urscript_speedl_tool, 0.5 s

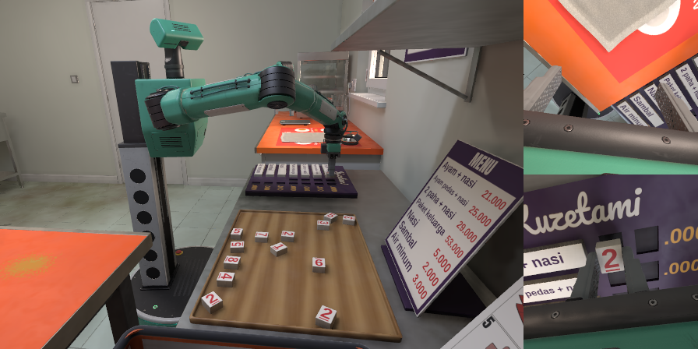R 272 363 1106, 0 100 0, -10 0 -99, 27. L 109 170 1492, 0 100 -1, 58 0 -81, 110. Base. Camera 424, -1 32 95, 100 2 0

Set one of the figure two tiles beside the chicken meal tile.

speedl(in_tool([0.000, 0.004, 0.001, 0.00, 0.00, 0.00]), a=5) # right
rq_move(255) # right
speedl(in_tool([0.000, 0.000, 0.000, 0.00, 0.00, 0.00]), a=5) # left
rq_move(0) # left
set_base([0.000, 0.000, 0.000])
